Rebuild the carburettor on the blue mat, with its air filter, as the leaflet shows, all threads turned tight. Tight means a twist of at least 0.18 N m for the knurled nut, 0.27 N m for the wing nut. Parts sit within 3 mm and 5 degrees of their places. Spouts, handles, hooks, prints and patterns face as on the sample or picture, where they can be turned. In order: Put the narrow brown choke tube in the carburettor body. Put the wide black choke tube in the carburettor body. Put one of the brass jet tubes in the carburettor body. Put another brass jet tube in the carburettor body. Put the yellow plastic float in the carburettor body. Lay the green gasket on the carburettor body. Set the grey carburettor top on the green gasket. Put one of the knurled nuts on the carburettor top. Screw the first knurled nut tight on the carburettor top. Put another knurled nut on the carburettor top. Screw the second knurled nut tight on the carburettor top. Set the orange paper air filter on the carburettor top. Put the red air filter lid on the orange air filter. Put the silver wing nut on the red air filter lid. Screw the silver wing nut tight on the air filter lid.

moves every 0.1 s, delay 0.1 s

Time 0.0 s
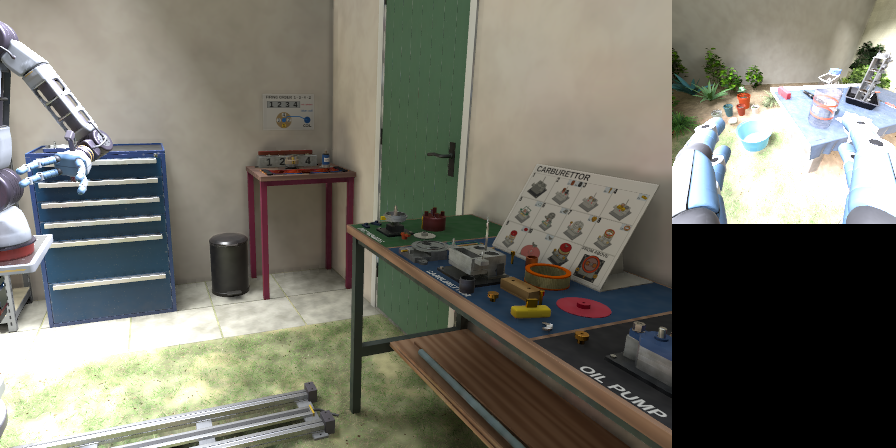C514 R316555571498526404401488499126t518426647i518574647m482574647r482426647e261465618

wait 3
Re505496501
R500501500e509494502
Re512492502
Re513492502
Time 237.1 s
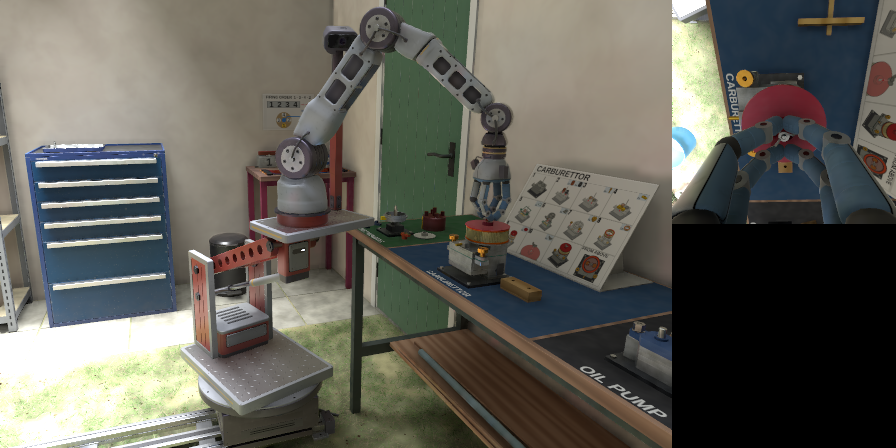C514 R602576575500600499598500517000t518493646i518506646m482506646r482494646e531459605

R500500500500557500500r500504498
R500500500500557499500
R499500500500557499500
R499500500500557500500m500497498
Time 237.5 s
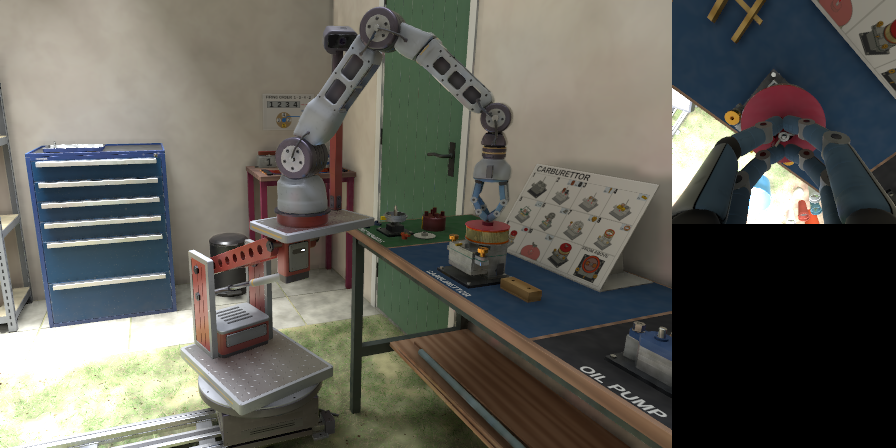C514 R602576575501600499580499440000t518493646i518506646m482507646r482494646e531459605

R500500500501558500500
R500500500500558500500t500502498
R500500500500558500500r500502499
R500500500500555500500
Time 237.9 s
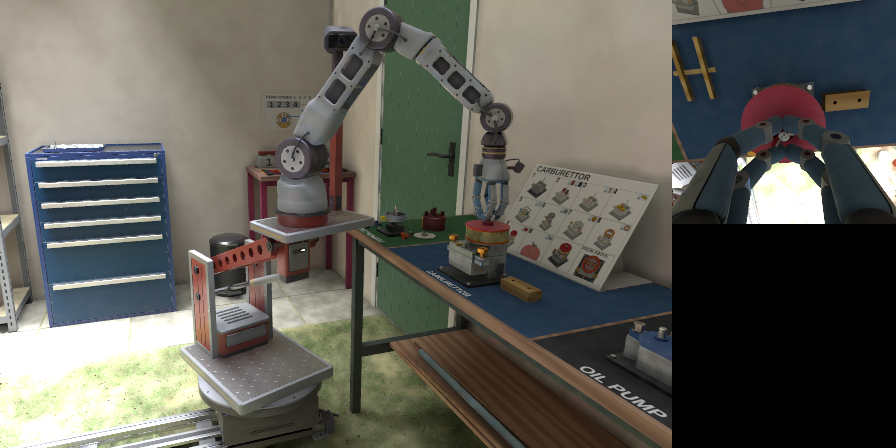C514 R602576575500600500510500401000t518492646i518505646m482508646r482495646e531459605

R500500500500542500500
R500500500500528500500
R500500500500514500500i500499499
R500500500500506500500
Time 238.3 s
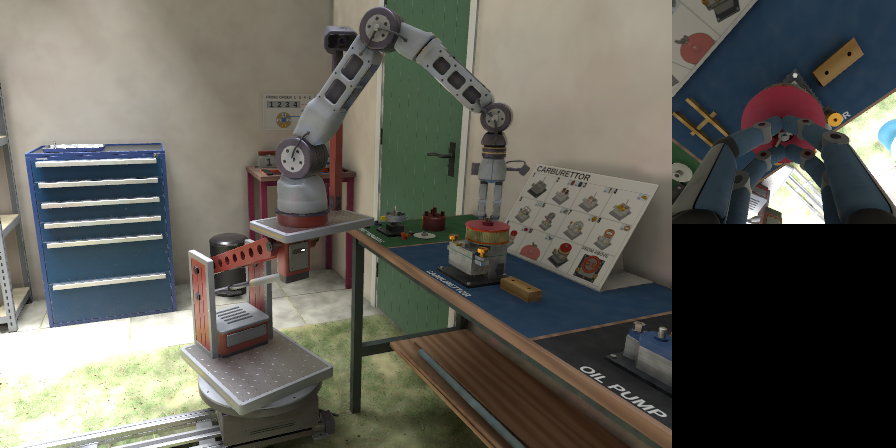C514 R602576575500600500468500405000t518492646i518504646m482508646r482495646e531459605

hold
Rt500502499
R500500500500500500500m500497499r500501499
R500500500500494500500
R500498500500488500500
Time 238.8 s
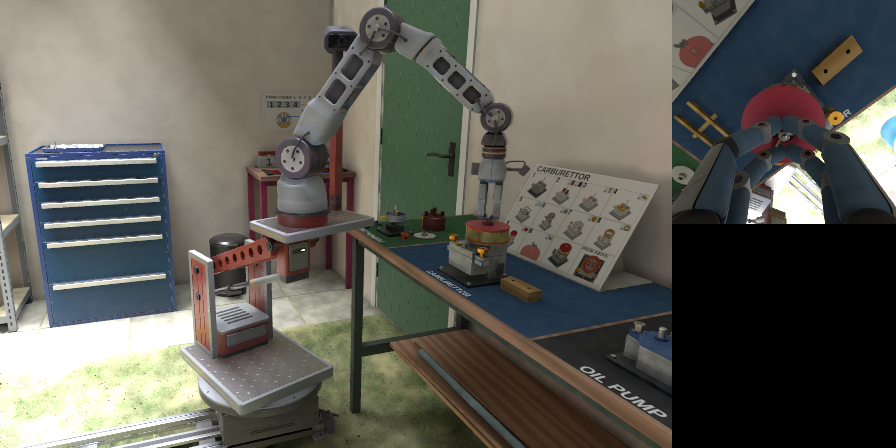C514 R602576575500600500469500405000t518492646i518505646m482508646r482495645e531459605

R499488500500490500500
R498476501i500499499
R493465503t500494501i500507501m500506501r500493501
R487460506t500479502i500523502m500522502r500477502
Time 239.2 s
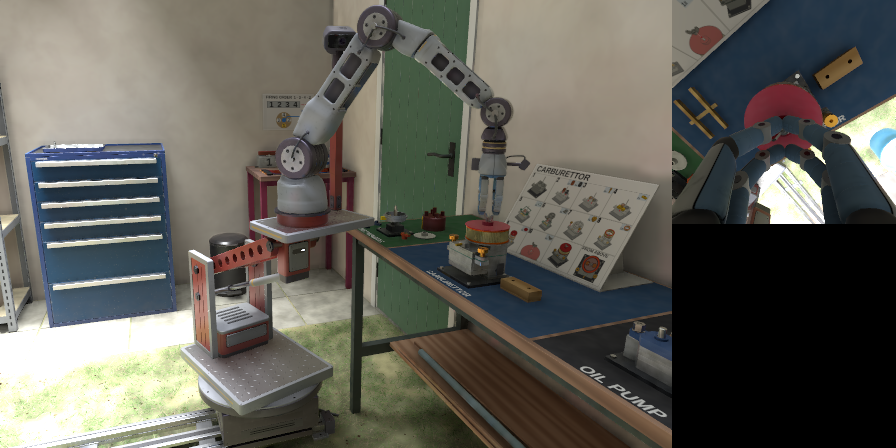C514 R602569575500600500480500402000t518492646i518506646m482507646r482494646e527456607

R483458508t500470501i500532501m500532501r500467501
R482460508i500526500m500526500
R486469506
R490479504m500505499r500495499
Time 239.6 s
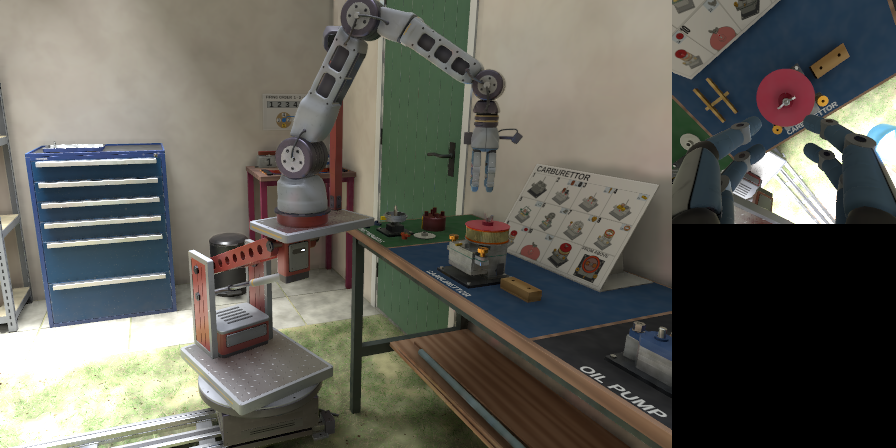C514 R595552578501600500480500402057t518463647i518536647m482537647r482463647e515449612

R496490502
R498496501
Ri500499500m500499500r500501500
hold
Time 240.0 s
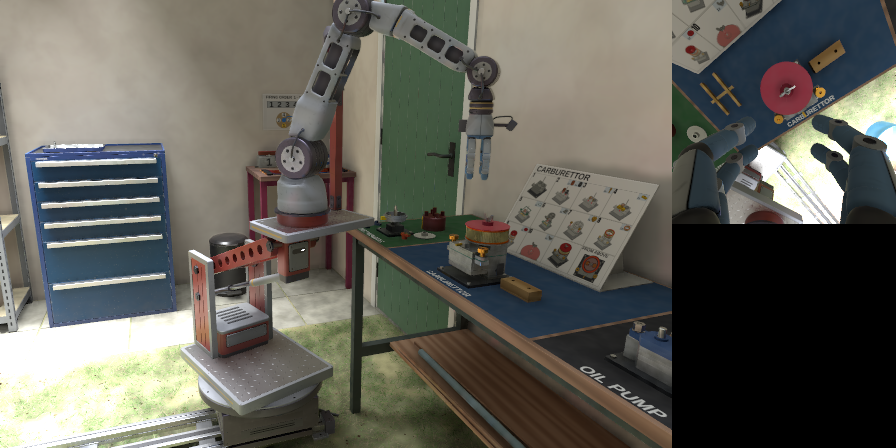C514 R593548579500600500480500402062t518461647i518539647m482540646r482461646e513448613

Rt500501500
Rm500499500r500501500
hold
hold
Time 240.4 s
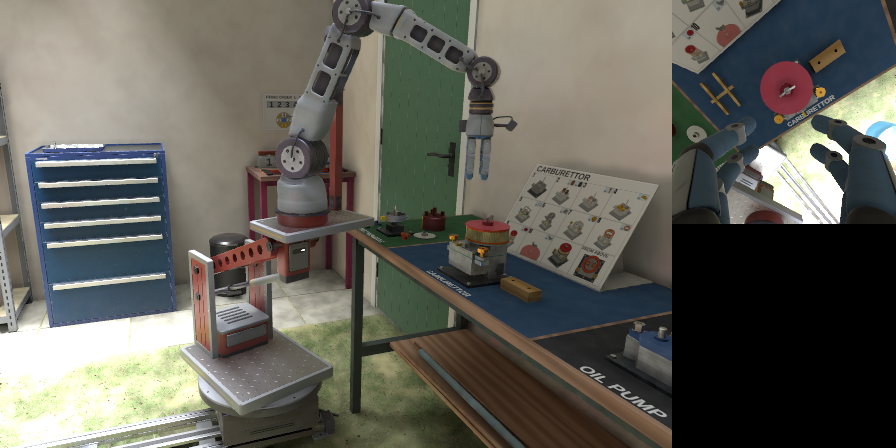C514 R593548579500600500480500402061t518462647i518539647m482539646r482461647e513448613

hold
hold
hold
hold
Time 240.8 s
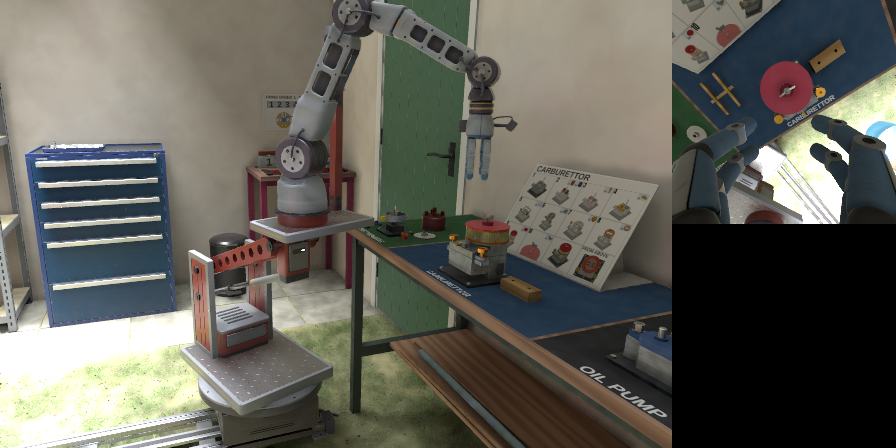C514 R593548579500600500480500402061t518462647i518538647m482538646r482462647e513448613

done
